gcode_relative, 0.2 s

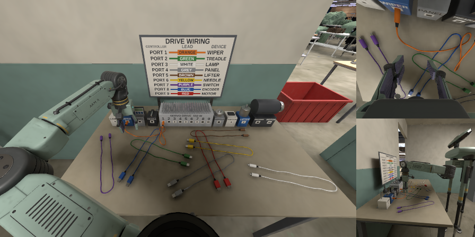R 702 248 100, -1 1 -100, 15 -99 -1, 56. Base. Head 0 40. Camera 241 0 544, 77 0 -64, 0 -100 0

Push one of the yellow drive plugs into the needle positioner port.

G91 G1 X-6.9 Y-44.9 Z0.3 A-0.1 B-0.1 C10.6 S56.4
